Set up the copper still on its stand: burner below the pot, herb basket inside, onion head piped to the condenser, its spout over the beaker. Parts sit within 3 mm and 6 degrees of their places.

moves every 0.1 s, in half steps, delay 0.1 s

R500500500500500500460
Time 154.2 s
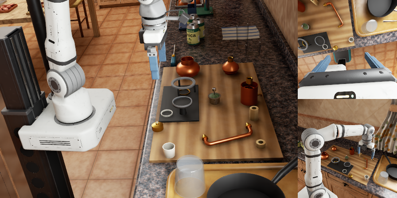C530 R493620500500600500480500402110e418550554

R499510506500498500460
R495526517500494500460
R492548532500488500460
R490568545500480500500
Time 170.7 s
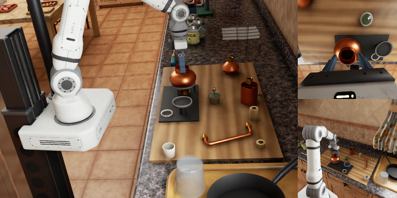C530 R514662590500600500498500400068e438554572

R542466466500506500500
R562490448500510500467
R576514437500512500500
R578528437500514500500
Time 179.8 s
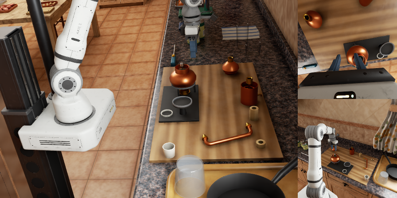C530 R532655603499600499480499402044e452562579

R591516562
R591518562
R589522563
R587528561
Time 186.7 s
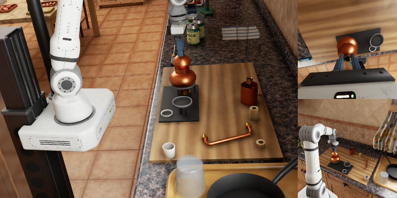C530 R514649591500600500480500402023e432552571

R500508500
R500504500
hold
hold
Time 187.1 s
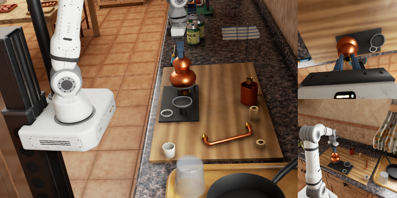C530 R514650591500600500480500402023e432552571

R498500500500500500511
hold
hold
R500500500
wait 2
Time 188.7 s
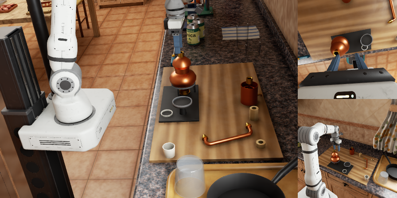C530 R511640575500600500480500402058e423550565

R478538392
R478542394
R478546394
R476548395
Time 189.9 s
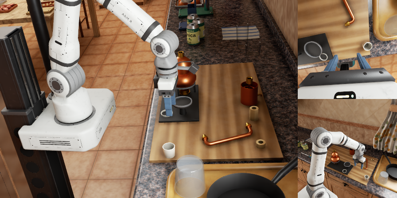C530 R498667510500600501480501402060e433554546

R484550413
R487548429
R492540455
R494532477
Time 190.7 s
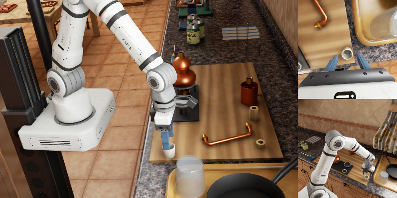C530 R494680492500600500480500402060e440560535

R498512500
R498528500
R498538500
R500540500500500502500
R500532500
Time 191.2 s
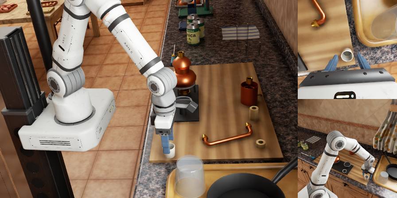C530 R494686492500600500480500402060e443562532

R500524500
R500512500
hold
hold
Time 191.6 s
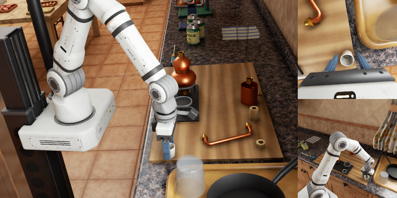C530 R494690492499600500480500402060e445563531

R500500500500500500475
hold
hold
hold
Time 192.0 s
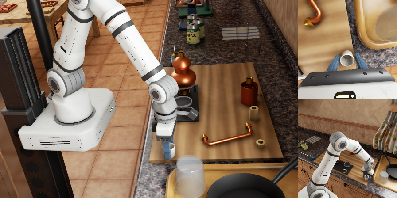C530 R494690492499600500480500402045e445563531

hold
hold
hold
R500498500500500500495
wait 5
R498482502
R499464508
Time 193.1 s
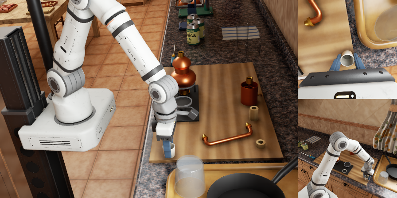C530 R494689492499600500480500402039e445563532

R500452533
R501450561
R502454585
R502456597
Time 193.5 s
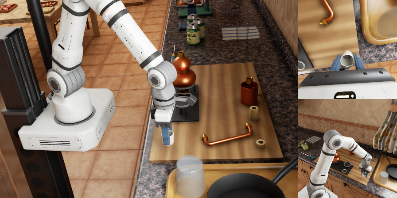C530 R494680503499600500480499402039e438557541

R501460602
R501464604
R501468606
R503470605
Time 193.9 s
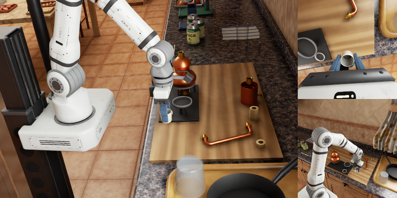C530 R494672524499600499480499402039e430552552

R504480607
R501492606
R501516595502500500500
R500538579
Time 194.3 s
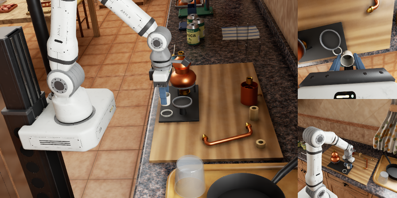C530 R494670544499600499480499402039e426551559

R502558553
R502564530
R502552512
R501536504
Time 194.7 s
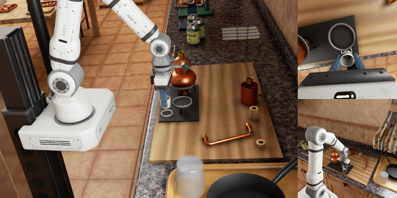C530 R495682552499600500480500402039e434553560

R498518500
hold
hold
R500498500
hold
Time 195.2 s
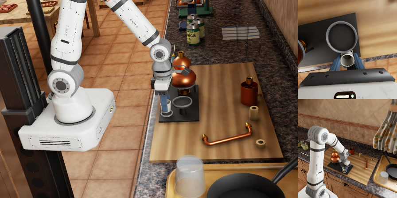C530 R494684552499600500480500402039e436554560

R500504500
R500508502498500500500
R500510502
R500510500
R500510498
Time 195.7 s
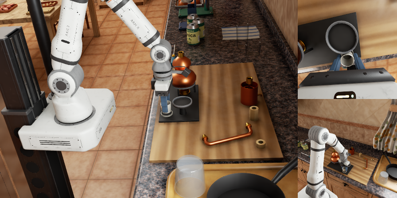C530 R494686552499600499479499402039e438554560

R500510500
R500508500
R500508500
R500506500
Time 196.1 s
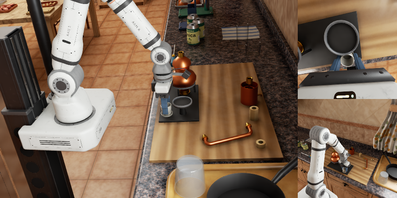C530 R494688552499600499480499402039e440555560

hold
hold
R500500500500500500511
hold
hold
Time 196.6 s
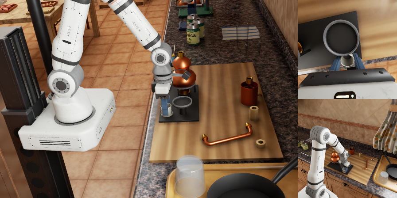C530 R494688552499600499479499402039e440555560

hold
hold
hold
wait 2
R500480500
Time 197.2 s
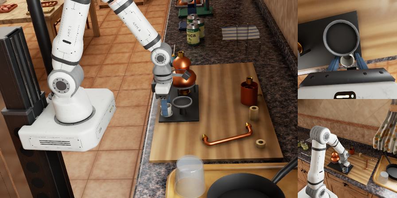C530 R494689552499600499479499402050e440555560

R502458502
R515436503500504500500
R533430504500512500500
R564436506500520500500
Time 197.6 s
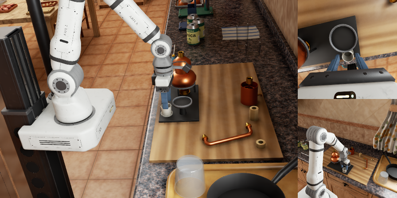C530 R496679553499600499478499403050e435553560

R590450512500526500494
R604462513500530500500
R608470514500534500500
R608476514500536498500
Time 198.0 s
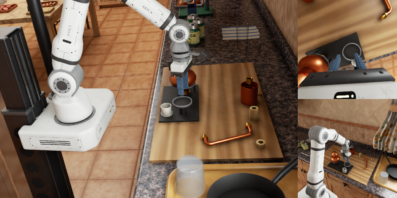C530 R517669555499600499457499410044e442556561

R610480514500538498500
R610480512500538498500
R610480512502538498500
R610480514502536498500
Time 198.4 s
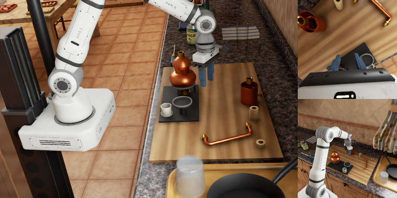C530 R537665558499600499437499423044e454561562

R610482514500536498500
R610484514500534498500
R606486513500532498500
R596492513502526498500
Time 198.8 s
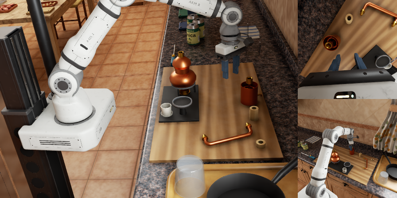C530 R562661561499600499418499443044e473576563

R579502512502520498500
R552512507500512498500
R529516503500506498500
R513510502
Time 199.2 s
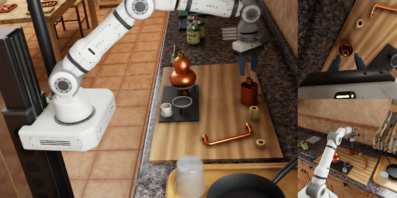C530 R574663563500600499413499451044e482585563

R504502499500502500500
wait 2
R500500500
hold
R500506500
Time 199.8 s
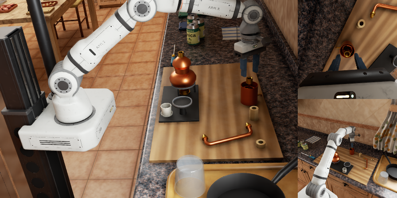C530 R575663563500600499412500453044e484587564

R500518500
R498530500502500500500
R500536500
R500532500
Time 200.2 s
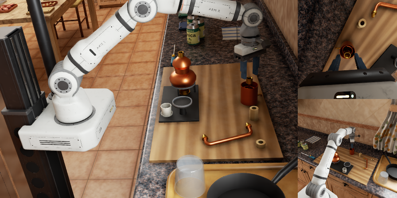C530 R575667563500600500412500452044e484588563

R500526500
R498518500
hold
R500500500
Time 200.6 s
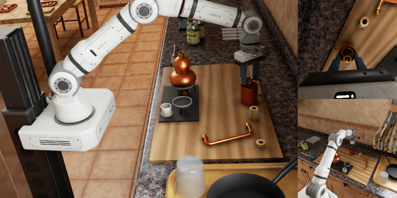C530 R575672563500600500412500453044e485589563

hold
R500498500500500500470
hold
hold
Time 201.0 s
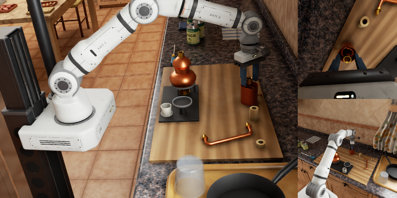C530 R575673563500600500412500453039e485589563

hold
hold
R500500500
hold
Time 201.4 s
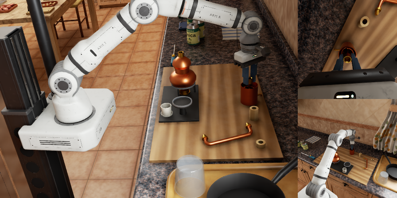C530 R575672563500600500412500453024e485589563

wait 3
R498482500500496500500
R496466499500490500500
R486454499500480500500
R475456495500468500500
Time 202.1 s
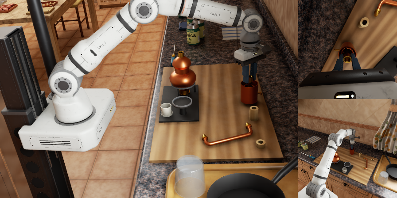C530 R575670563500600500414500450024e484588563

R466462494500462500500
R462468493500460500500
R460476493500460500500
R462480493500460500500
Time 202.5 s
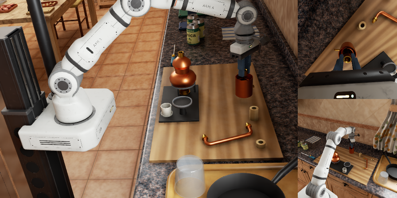C530 R569662562500600500428500430024e478581563

R462484493500460500500
R464484494500460500500
R464486494500460500500
R464486494500460500500
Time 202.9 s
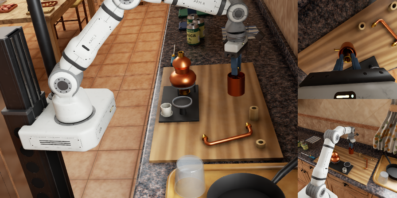C530 R560658560500600500454500411024e470573562

R464488494500460500500
R466488494500460500500
R466490494500460500500
R468490494500462500500
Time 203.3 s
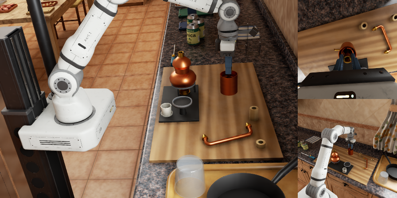C530 R553656559500600500481500402024e464568562

R468492494500462500500
R468490494500460500500
R466492494498460500500
R466490494498460500500
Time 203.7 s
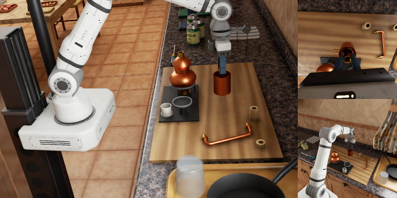C530 R548655558500600501506501400024e460565561

R467492496500462500500
R468492494500462500500
R468492494500460500500
R468492494500460500500
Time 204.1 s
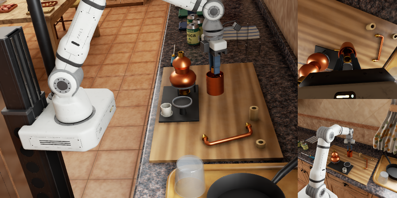C530 R540654556500600500536500407024e453561561

R466492494500460500500
R466492494500462500500
R466490494500462500500
R466490494500462500500
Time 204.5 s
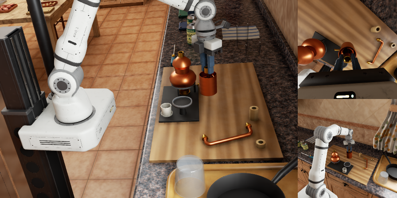C530 R534652555501600500561500421024e447558561

R466492494500460502500
R464492494500460502500
R464492494500460500500
R462492493500460500500
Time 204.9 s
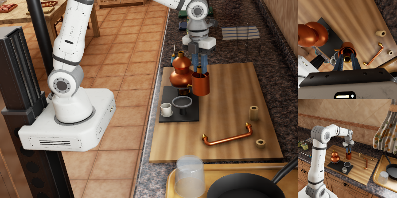C530 R527651554500600501581501441024e441555561

R460494493500460500500
R458496492498462500500
R456496492498462500500
R454498492500462500500
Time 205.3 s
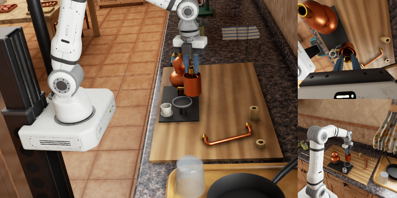C530 R518650552500600500594500465024e433553561

R460504493500466500500
R466512494500472500500
R479518496500480500500
R489520498500490500500
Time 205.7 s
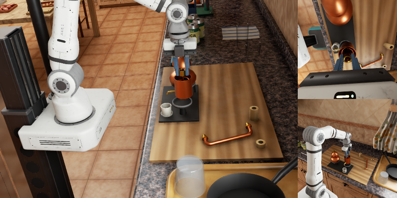C530 R511652551500600500599500488024e428551561

R498514498
hold
hold
hold
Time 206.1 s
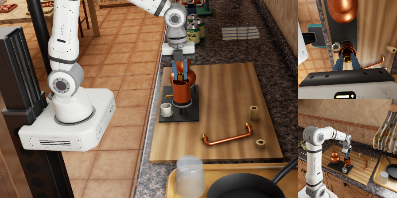C530 R510655551500600500600500490024e429551561

R500500502500498500500
R500504502
R500508500
R498508500
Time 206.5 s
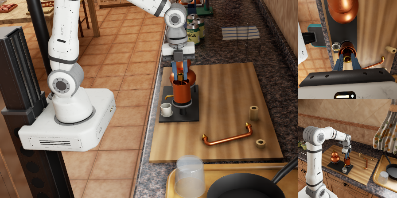C530 R510656551500600500600500491024e429552561

R498508500
R500508500
R500508500
R500508500
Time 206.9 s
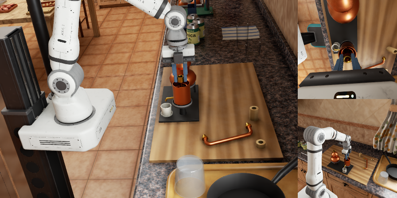C530 R510658551500600500600500491024e430552561

R498506500
R500502500
hold
hold
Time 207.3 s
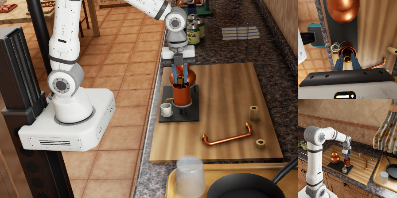C530 R510658551500600500600500491024e431552561

R500500500500500500510
hold
hold
hold
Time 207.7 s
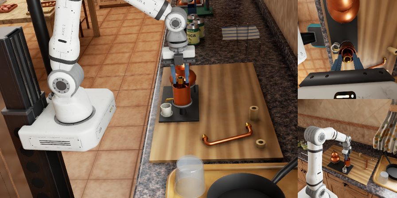C530 R510658551500600500600500491034e431552561

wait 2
R500480500
R500460498
R504444491500508500500
R513444481500516500495
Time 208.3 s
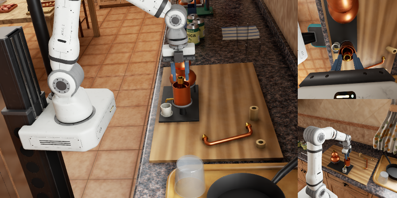C530 R510653551500600500600500491034e428551561

R528466464500524500500
R539494448500530500500
R544518441500534500500
R544530441500536500500
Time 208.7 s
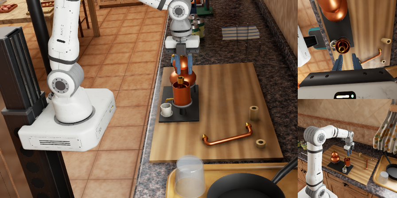C530 R515648544500600500597500476029e431552559

R539536446500538500500
R536536451500538500500
R534538453500536500500
R532538455498536500500
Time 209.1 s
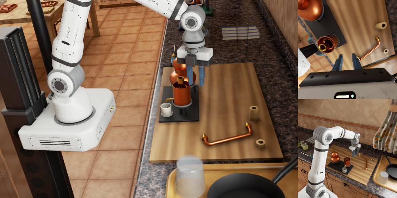C530 R524655532499600501586501449029e444557553

R532538455498538498500
R533538457500538498500
R532538455500538500500
R532538455500536500500
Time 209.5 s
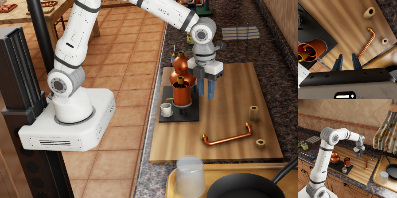C530 R530662524500600500571500430029e451561549

R534540455500536500500
R534542455500536498500
R536546451500538500500
R536550451500536500500
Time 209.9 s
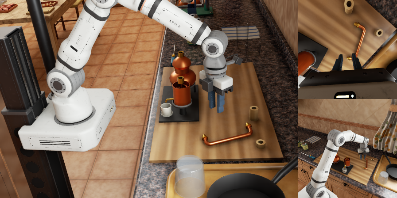C530 R538672514500600501548501412029e463570541

R532552455498532500500
R526550465498526498500
R518540476500518498500
R510528486500512500500
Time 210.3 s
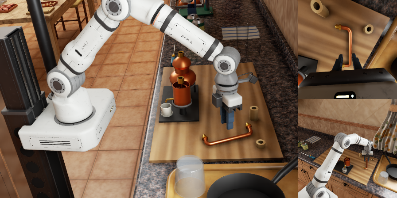C530 R545682505500600500528500404029e470578536

R503516495
hold
hold
hold
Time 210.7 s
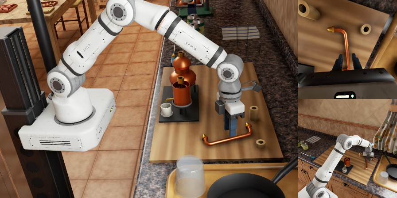C530 R545685504499600500525500403029e471580535

hold
R500510500
R500522498500500498500
R500532498
R498532500
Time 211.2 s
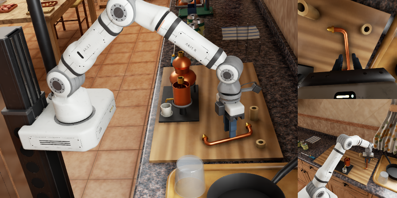C530 R545687504500600500525500403029e472581535

R498528502
R498522500
R500510500
hold
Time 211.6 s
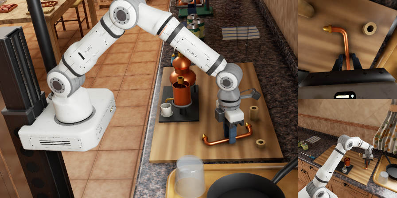C530 R545693504500600500525500403029e474583534

hold
R500500500500500500478
hold
hold
hold
